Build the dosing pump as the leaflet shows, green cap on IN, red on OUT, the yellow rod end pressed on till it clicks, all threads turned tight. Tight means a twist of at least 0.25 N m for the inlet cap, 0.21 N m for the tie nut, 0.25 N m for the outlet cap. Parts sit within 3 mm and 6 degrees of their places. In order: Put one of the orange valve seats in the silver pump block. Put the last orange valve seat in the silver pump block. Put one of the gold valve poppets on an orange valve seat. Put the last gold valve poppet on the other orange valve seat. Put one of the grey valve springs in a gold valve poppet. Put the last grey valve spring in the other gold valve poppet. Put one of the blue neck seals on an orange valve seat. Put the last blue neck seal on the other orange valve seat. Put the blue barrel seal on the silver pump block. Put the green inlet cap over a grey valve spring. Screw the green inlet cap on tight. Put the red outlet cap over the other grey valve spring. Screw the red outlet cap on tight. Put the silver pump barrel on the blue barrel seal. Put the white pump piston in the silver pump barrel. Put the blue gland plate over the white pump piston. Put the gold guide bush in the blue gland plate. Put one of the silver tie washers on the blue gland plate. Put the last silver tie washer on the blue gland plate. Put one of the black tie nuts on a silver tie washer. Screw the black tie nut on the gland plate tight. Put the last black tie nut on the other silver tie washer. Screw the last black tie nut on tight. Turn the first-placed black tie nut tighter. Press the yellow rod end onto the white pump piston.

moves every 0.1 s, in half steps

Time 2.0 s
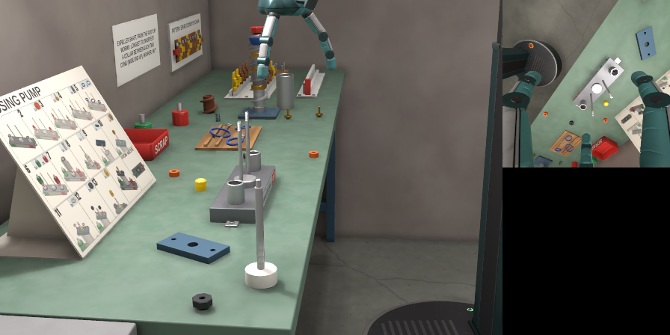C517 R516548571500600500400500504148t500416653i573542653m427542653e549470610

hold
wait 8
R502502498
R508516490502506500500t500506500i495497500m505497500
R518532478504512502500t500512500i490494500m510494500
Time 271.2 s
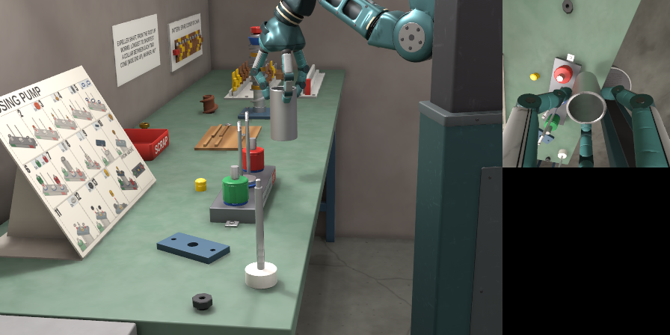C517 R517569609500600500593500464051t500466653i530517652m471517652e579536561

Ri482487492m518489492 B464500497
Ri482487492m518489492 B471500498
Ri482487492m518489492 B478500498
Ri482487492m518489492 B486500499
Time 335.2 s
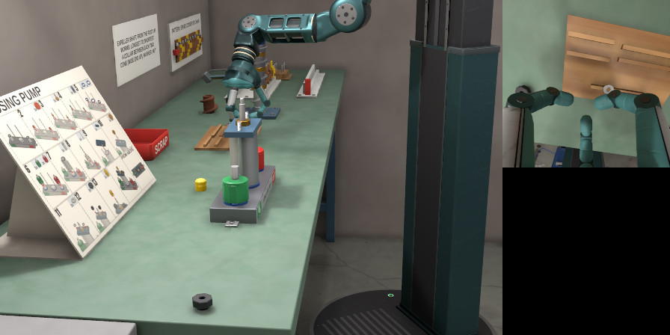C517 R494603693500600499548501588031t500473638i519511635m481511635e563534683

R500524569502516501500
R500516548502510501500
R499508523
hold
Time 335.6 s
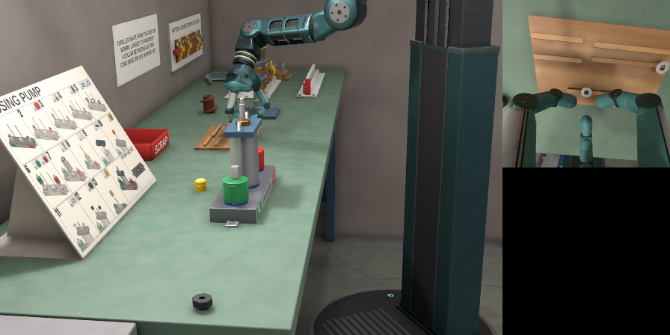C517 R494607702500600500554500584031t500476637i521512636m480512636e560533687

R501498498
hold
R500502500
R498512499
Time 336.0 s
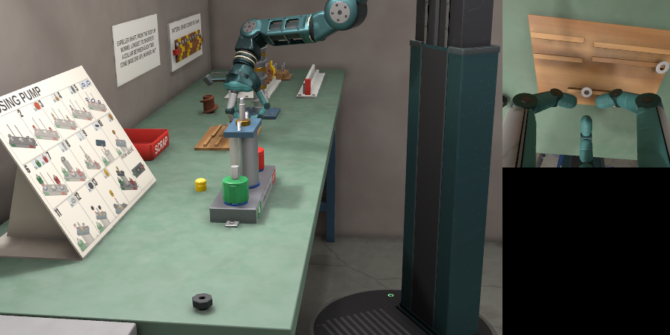C517 R494607702500600500553500585031t500476637i521512636m480512636e560533687

R497522501
R496532500
R496536500
R497532501
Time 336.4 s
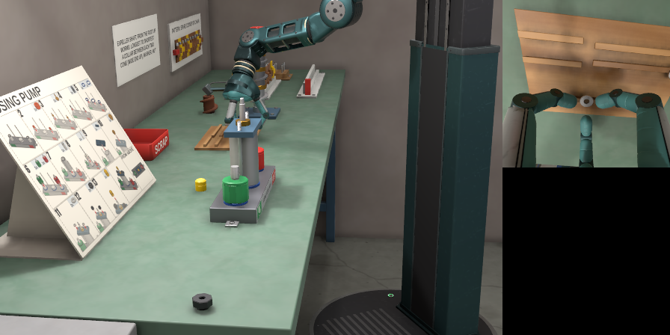C517 R493614702500600500553500585031t500476637i521512636m480512636e557532688

R499520502
R500510500499502502500
hold
R501500498500500500500
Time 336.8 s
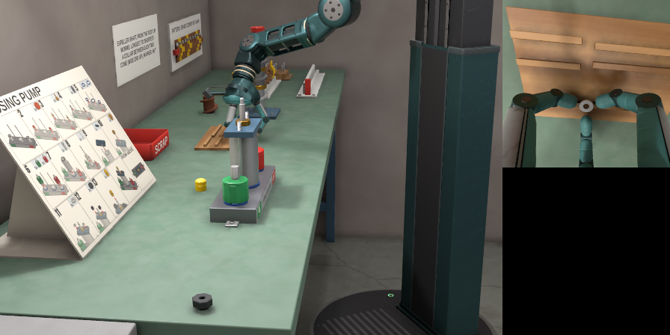C517 R493616702499600500554500584031t500476637i521512636m480512636e556532689

hold
R500500500t500502500i498499500m502499500
Rt500504500i496498500m504498500
Rt500504500i496497500
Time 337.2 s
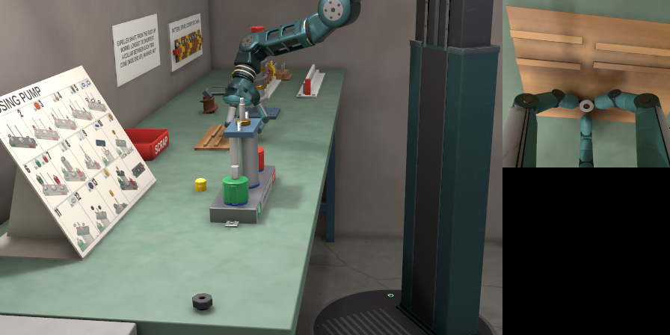C517 R493616702500600500554500584026t500479637i519511637m482511636e556532689

Rt500504500i496497500m504498500
Rt500504500i496497500m504498500
Rt500504500i496497500m504498500
Rt500504500i496497500m504498500
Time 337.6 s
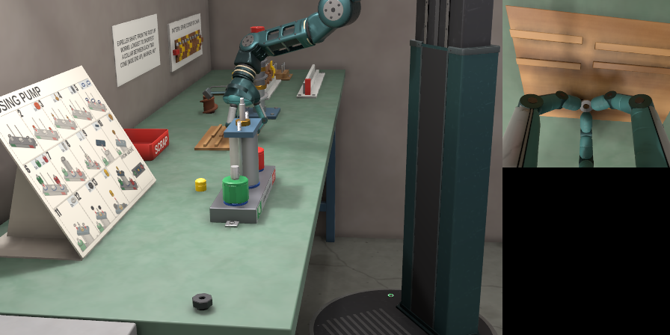C517 R493616702500600500554500584016t500483637i514508637m486508636e556532689

Rt500501500i498499500m504498500
R500502500t500500499i498499499m502499499
Rt500502497i495497496m504498496
Rt500504497i494497496m505497496
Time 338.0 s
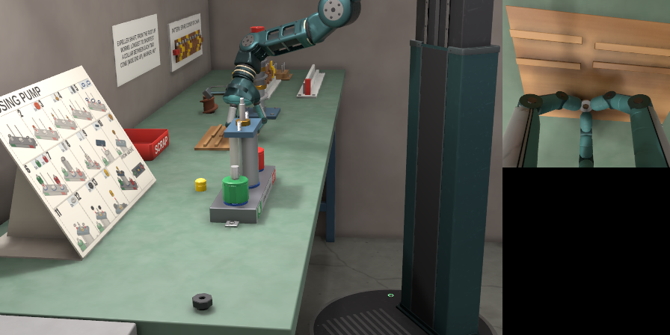C517 R493616702500600500554500584016t500483636i514508637m486508636e556532689

Rt500503498i495497497m504497497
Rt500502499i496498498m504498498
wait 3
R500482500
R500464494500496500500t500503499i495497497m505497497
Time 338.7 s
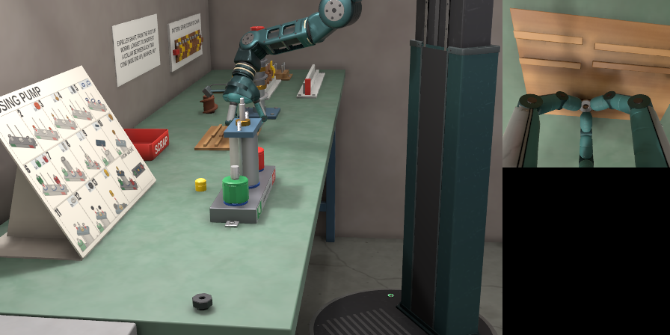C517 R493613702500600500554500584016t500483636i514508637m486508637e557532689

R500452474499486497500t500502499i496498497m504498497
R499446448499476497500
R499448422499470497500
R499452405500466496500m505497497
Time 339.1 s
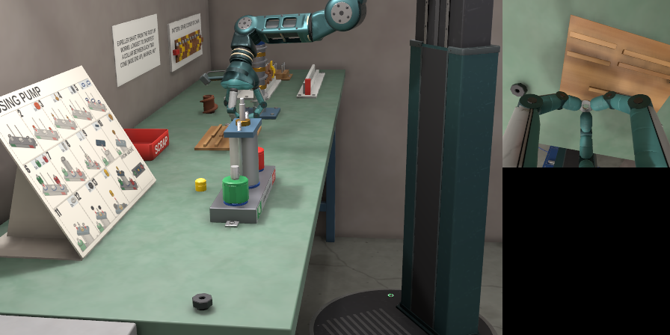C517 R493602689501600500537500593016t500483636i514508637m486508636e560533684

R498458398499462497500t500503498i495497496m505497496
R499460394496462499500
R499464394496464499500
R499466394498464499500
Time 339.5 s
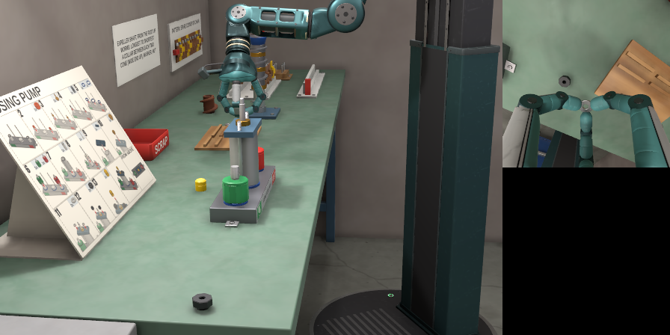C517 R492594666502600500510500600016t500483636i514508636m486508636e559534678

R500466392498462499500m505496496
R502466393498462499500i495497497
R502468393497464501500
R502468393497464501500
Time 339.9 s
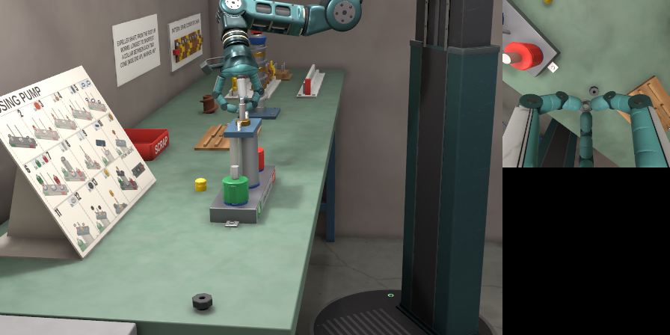C517 R493587642502600500481500598016t500483636i514508636m486508636e554532671

R504466394497464501500
R506464395497464501500
R506464395498462499500t500502499i496498498m504497497
R506464395500462500500m504497497
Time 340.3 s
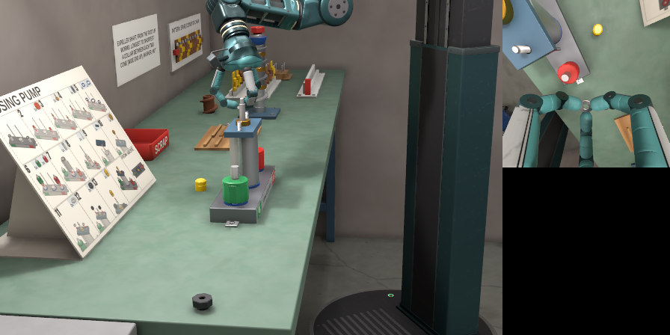C517 R494579619502600500455500589016t500483636i514508637m486508636e547528662

R508462393499464502500m504497497
R509466398497466501500m504497497
R508474415498476499500
R506484436500488500500
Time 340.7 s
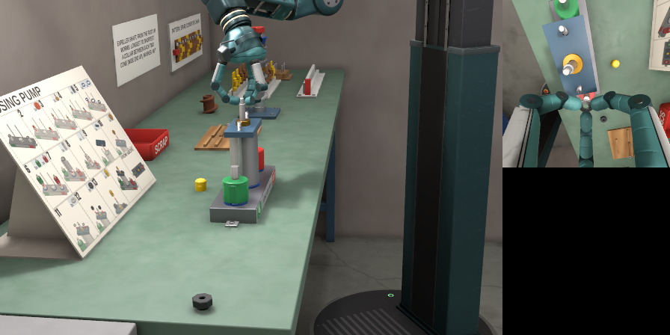C517 R496572599501600501437500578016t500483637i514508637m486508636e540521649

R502502462500496500500
R502516486
R501514498
hold
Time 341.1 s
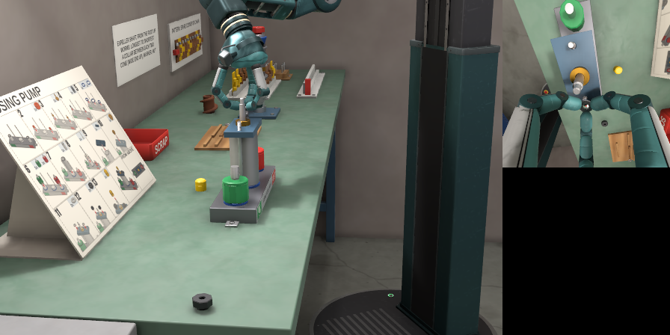C517 R496574595501600501436500577016t500483637i514508637m486508636e539519646

hold
hold
R502500501496500499500
R503500503494500498500
